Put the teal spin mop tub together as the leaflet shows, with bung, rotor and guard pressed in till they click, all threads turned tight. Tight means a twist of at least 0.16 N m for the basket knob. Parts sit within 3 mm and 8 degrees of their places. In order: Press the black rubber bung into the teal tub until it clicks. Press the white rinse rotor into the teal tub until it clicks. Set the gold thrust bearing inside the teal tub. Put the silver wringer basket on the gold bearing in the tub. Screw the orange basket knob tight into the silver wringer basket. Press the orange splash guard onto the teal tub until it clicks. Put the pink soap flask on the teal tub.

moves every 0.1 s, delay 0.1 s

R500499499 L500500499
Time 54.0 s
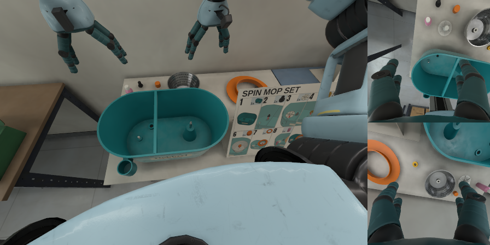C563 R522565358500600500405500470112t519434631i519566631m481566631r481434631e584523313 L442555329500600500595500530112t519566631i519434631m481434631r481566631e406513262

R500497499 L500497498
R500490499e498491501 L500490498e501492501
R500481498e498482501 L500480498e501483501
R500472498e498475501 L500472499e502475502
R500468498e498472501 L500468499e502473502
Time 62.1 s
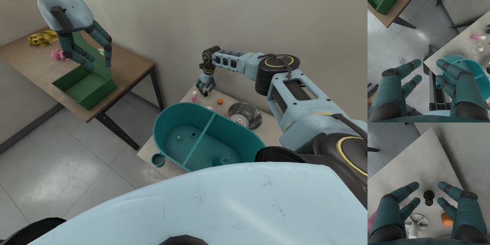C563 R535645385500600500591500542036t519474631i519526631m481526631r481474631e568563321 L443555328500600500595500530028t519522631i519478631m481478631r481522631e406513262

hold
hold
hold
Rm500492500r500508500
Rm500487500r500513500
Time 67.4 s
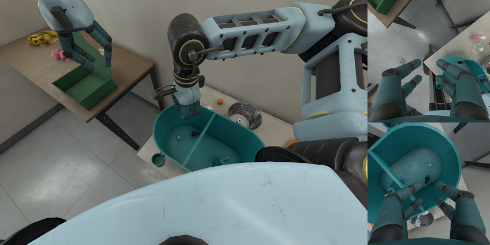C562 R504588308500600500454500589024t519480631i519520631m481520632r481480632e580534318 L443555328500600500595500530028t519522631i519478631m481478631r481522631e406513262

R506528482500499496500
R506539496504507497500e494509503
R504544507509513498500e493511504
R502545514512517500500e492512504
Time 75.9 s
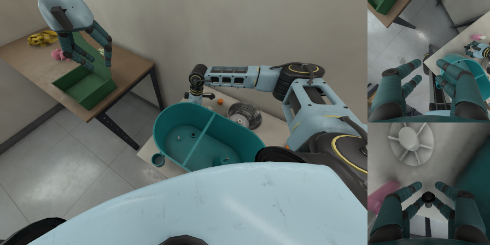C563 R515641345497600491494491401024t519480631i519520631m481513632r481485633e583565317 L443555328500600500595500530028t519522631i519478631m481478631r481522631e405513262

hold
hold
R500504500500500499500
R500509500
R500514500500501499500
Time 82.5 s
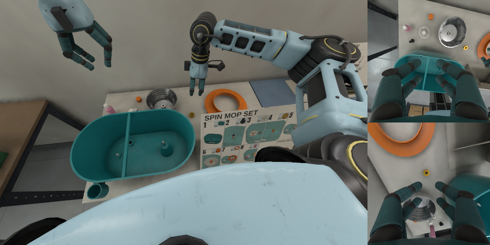C563 R516601345499600492494492401024t519480631i519520631m481524631r481476631e586549318 L443555328500600500595500530028t519522631i519478631m481478631r481522631e406513262

hold
hold
L497504496499494498500t500501500
L494508493498486496500
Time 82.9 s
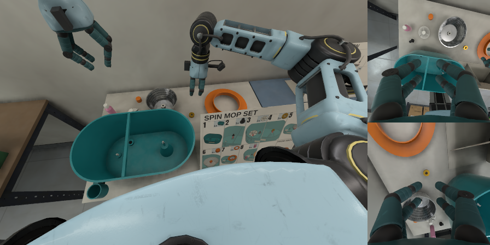C563 R516601345499600492494492401024t519480631i519520631m481524631r481476631e586549318 L443555328500600500595500530028t519522631i519478631m481478631r481522631e405513262

L488515488495474493500
L483521484492464491500
L481524483490457490500
L481525483488453489500e478513484
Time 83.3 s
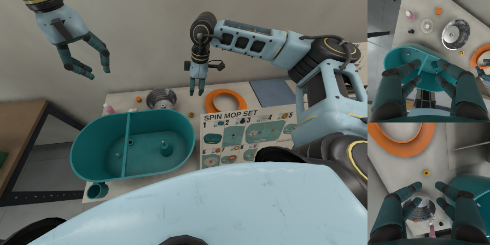C563 R515601345498600492494492401024t519480631i519520631m481524631r481476631e586549318 L439561324509599495580495559029t519523631i519478631m481478631r481522631e401516259

L483523485487452489500e480512484
L483522486486452489500e482512484
L484520488484452490500
L485519491483453490500
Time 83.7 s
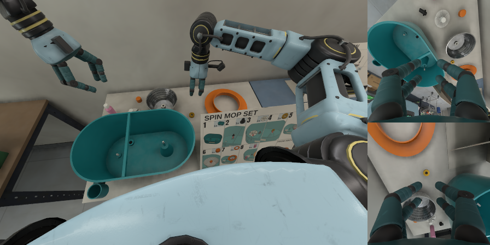C562 R516601345499600492494492401024t519480631i519520631m481524631r481476631e586549318 L433569320527596491534500594029t519523631i519478631m481478631r481522631e393520253

L485517494483453490500
L485516496482453490500
L485515499481454490500
L484515500480454490500
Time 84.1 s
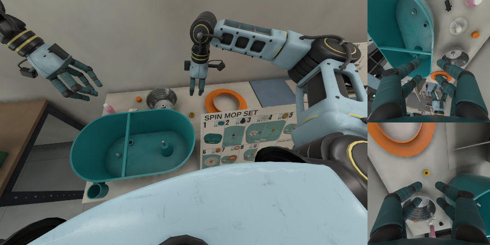C562 R516601345499600492494492401024t519480631i519520631m481524631r481476631e586549318 L428575318544589492479519596029t519523631i519478631m481478631r481522631e388525248

L484514502479455489500e493508492
L484514503478455488500
L483514505478456488500
L482514506477457488500e492518493
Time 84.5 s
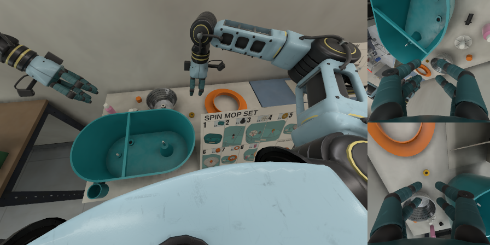C562 R516601345499600492494492401024t519480631i519520631m481524631r481476631e586549318 L423580319559580498439546564029t519523631i519478631m481478631r481522631e385528244

L482515507476458487500
L481515507475458486500
L481516507475458485500
L481516507474459484500e494518492
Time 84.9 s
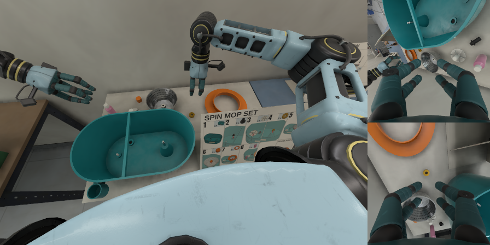C562 R516601345499600492494492401024t519480631i519520631m481524631r481476631e586549318 L417585322570571510429569511029t519523631i519478631m481478631r481522631e382534241

L481518507473460483500e495518494
L480518506473461482500e496514495
L480519506473462481500e496516494
L481520504472463479500e496518494
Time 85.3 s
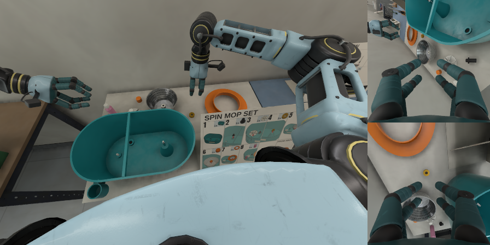C562 R516601345499600492494492401024t519480631i519520631m481524631r481476631e586549318 L410591325576561524452577457029t519523631i519478631m481478631r481522631e380539238

L482521503471464478500e497517494
L484522501471465477500e498512494
L486523499471466475500
L488525497471467474500
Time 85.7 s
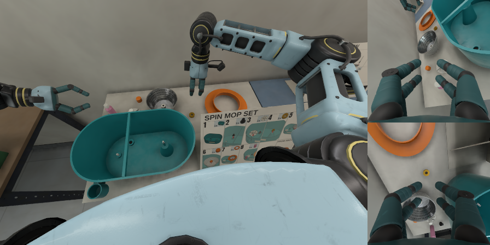C562 R516601345499600492494492401024t519480631i519520631m481524631r481476631e586549318 L404598327578550538499561421029t519523631i519478631m481478631r481522631e379545236

L490530492472469473500
L492537486473472473500e498521488
L494547477478477476500
L495554471483482481500
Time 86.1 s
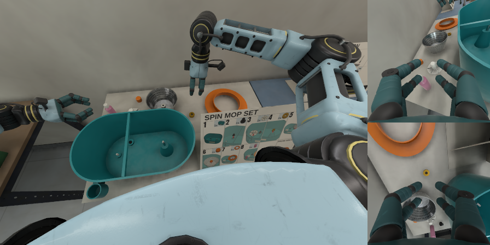C562 R516600345499600492494492401024t519480631i519520631m481524631r481476631e586549318 L400609324577539551544525414029t519523631i519478631m481478631r481522631e378549232

L496556471487486486500
L499553476490489490500
L506545488493492493500
L513535500
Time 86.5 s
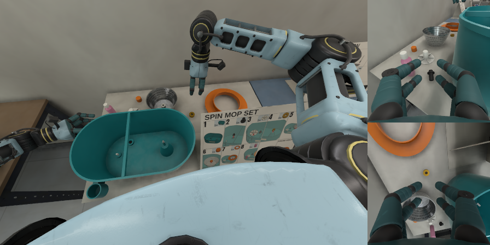C562 R516600345499600492494492401024t519480631i519520631m481524631r481476631e586549318 L399628316574534558561503421029t519523631i519478631m481478631r481522631e378557230

L516524507
L515515509
L510508506
hold
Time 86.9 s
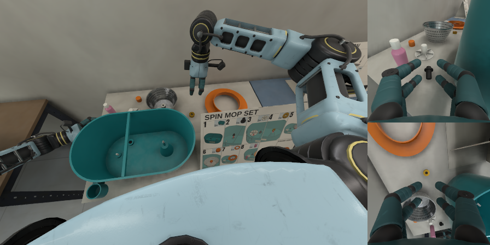C562 R516600345499600492494492401024t519480631i519520631m481524631r481476631e586549318 L403636318573534559563500422029t519523631i519478631m481478631r481522631e380562234

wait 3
L501499500
L502499500
L502498501
hold
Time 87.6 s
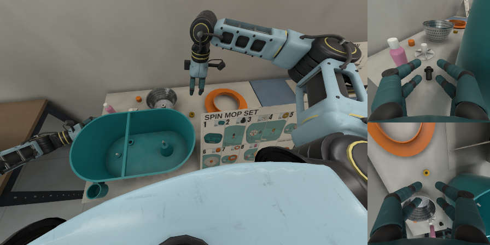C562 R516600345499600492494492401024t519480631i519520631m481524631r481476631e586549318 L404637318573534559563500422029t519523631i519478631m481478631r481522631e380563235

hold
hold
L505505501500499500500
L508511504
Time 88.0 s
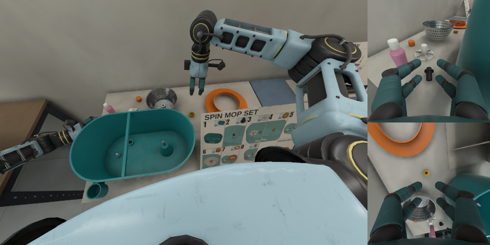C562 R516600345499600492494492401024t519480631i519520631m481524631r481476631e586549318 L404637319573534559563500422029t519523631i519478631m481478631r481522631e380563235

L511517506
L512520507500499500500
L510517506
L508512504499499500500
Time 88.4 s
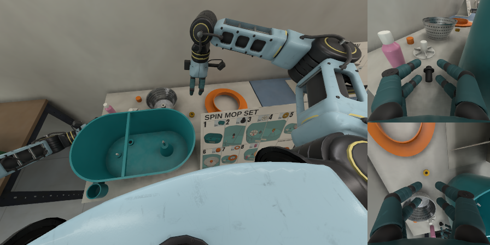C562 R516600345499600492494492401024t519480631i519520631m481524631r481476631e586549318 L407643321573534560563500423029t519523631i519478631m481478631r481522631e382566238

L505506502
hold
hold
L501500499
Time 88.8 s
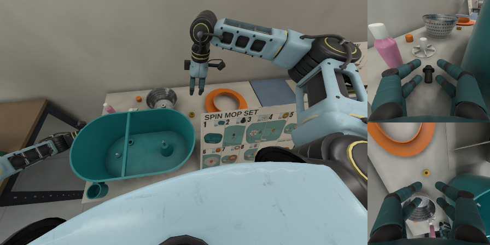C562 R516600345499600492494492401024t519480631i519520631m481524631r481476631e586549318 L409645322572535560564499423029t519523631i519478631m481478631r481522631e383569240

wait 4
L500499498
hold
hold
hold
Lm500508500r500492500
Lm500511500r500489500
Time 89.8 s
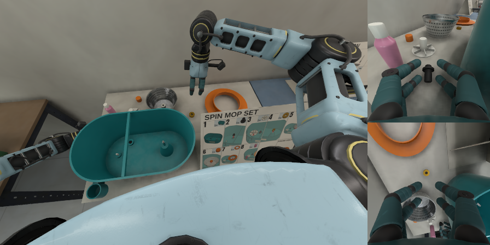C562 R516600345499600492494492401024t519480631i519520631m481524631r481476631e586549318 L409645322572535560564499423029t519523631i519478631m481478631r481522631e383569240

hold
hold
Lm500507499r500493499
Lm500510498r500490497
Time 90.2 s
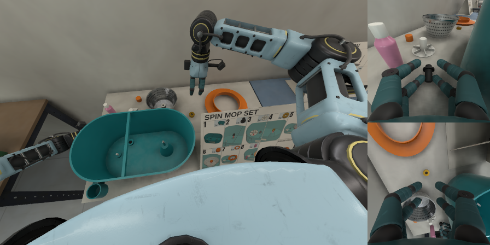C562 R516600345499600492494492401024t519480631i519520631m481524631r481476631e586549318 L409645322572535560564499423029t519523631i519478631m481485632r481515632e383568240

Lm500513497r500487496
Lm500516495r500484494
Lm500518493r500482492
Lm500518492r500481492
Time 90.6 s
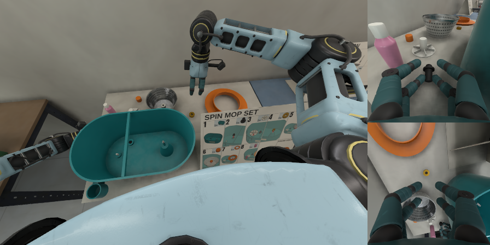C562 R516600345499600492494492401024t519480631i519520631m481524631r481476631e586549318 L409645322572535560564499423029t519523631i519478631m481486633r481514632e383568240

hold
hold
L497493497
L493485493500501500500
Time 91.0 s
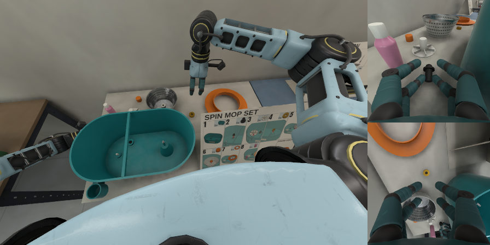C562 R516600345499600492494492401024t519480631i519520631m481524631r481476631e586549318 L409645322572535560564499423029t519523631i519478631m481487633r481514632e383568240

L488474490499506502500
L487467489498513505500
L490466493495524511500
L494470497493533516500
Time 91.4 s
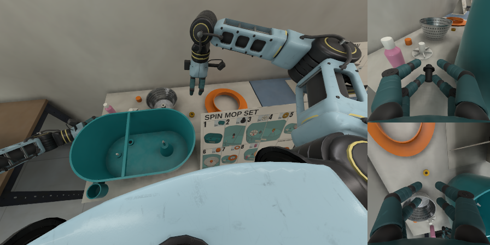C562 R516600345499600492494492401024t519480631i519520631m481524631r481476631e586549318 L405637319576538553557500418029t519523631i519478631m481487633r481514632e381563237

L498474501493540520500
L500476502494543522500e520484547
L501476503497544524500e522486546
L502476502499544524500
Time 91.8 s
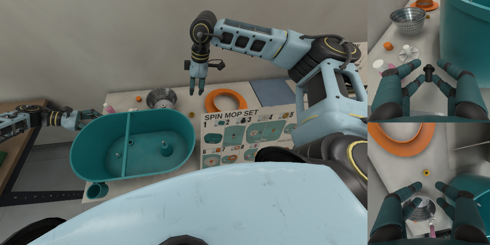C563 R516600345499600492494492401024t519480631i519520631m481524631r481476631e586549318 L404629318580559513514502401029t519523631i519478631m481487633r481513632e384556248

L502476501502544524500
L503476501505544523500e518479528
L503476501509544522500e513477519
L503477501511544520500e508479509
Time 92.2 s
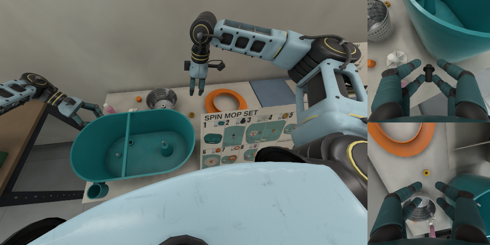C563 R516601345499600492494492401024t519480631i519520631m481524631r481476631e586549318 L404622318558579479463502407029t519523631i519478631m481487633r481513632e390550260

L503477500514544519500
L503477500516544517500
L503477499518544514500
L503477498519543511500
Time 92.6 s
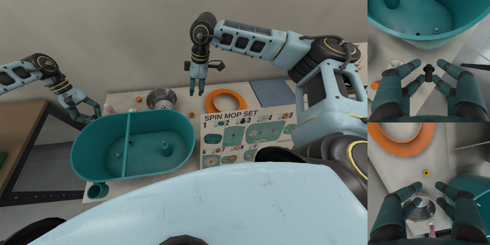C563 R516601345499600492494492401024t519480631i519520631m481524631r481476631e586549318 L404615318525593472421503439029t519523631i519478631m481487633r481514632e391541260

L502478498521543508500
L502478498522543506500
L501478498522543503500
L501479498521542500500
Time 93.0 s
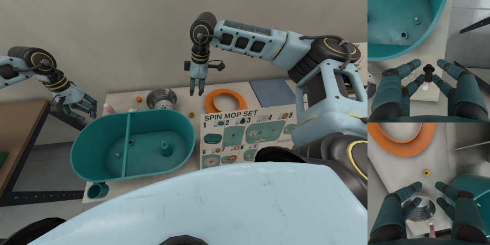C563 R516601345499600492494492401024t519480631i519520631m481524631r481476631e586550318 L404608318504599490401503488029t519523631i519478631m481487633r481514632e387534252

L500481498520540497500
L500483498519538495500
L499487499516533494500
L499491499513528494500
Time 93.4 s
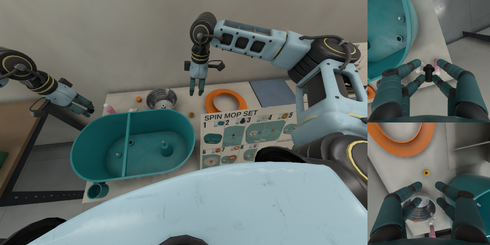C562 R516601345499600492494492401024t519480631i519520631m481524631r481476631e586550318 L404601318508599512407503536029t519523631i519478631m481487633r481514632e381535239

L499495499511523494500
L500497500510521494500e497505489
L499500500509521493500
L499503500509522492500
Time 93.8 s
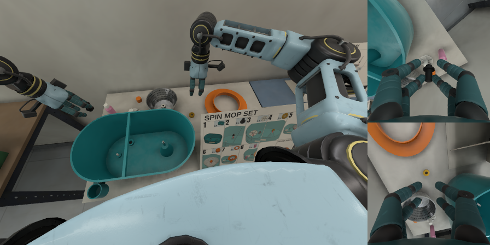C562 R516601345499600492494492401024t519480631i519520631m481524631r481476631e586549318 L404599319519596521421502562029t519523631i519478631m481487633r481514632e379538232

L499509501510527489500
L498518501511531487500
L498534501509528488500
L499549501507521492500
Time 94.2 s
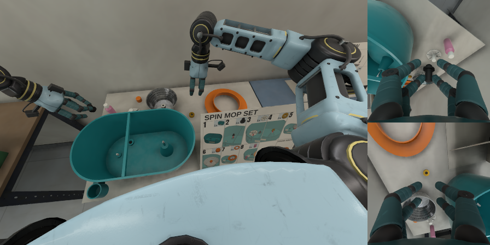C562 R516601345499600492494492401024t519480631i519520631m481524631r481476631e586549318 L403603319539589522446503584029t519523631i519478631m481487633r481513632e378541231

L500560500504512496500
L501563500
L501560499e505517518
L501554498
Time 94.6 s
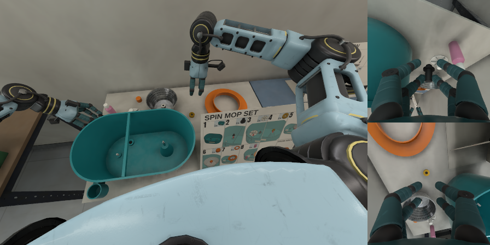C562 R516601345499600492494492401024t519480631i519520631m481524631r481476631e586549318 L403624320548586519459502591029t519523631i519478631m481487633r481514632e379548236

L501541498
L501528498
L501514499
L501506499
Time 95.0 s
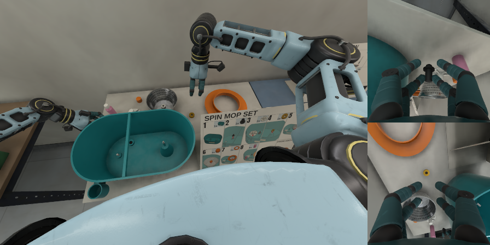C562 R516601345499600492494492401024t519480631i519520631m481524631r481476631e586550318 L403638320547586520459502591029t519523631i519478631m481487633r481514632e381554241

hold
hold
hold
L501504499
L500509499
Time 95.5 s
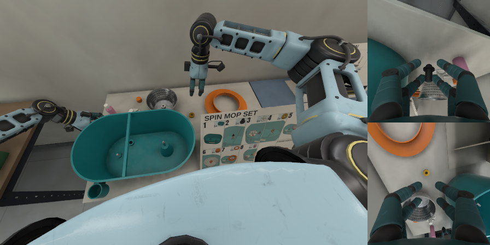C562 R516601345499600492494492401024t519480631i519520631m481524631r481476631e586550318 L403639320547586520459501591029t519523631i519478631m481487633r481514632e381555241

L500514499
L500516499
L500515499
L500512499500500500500
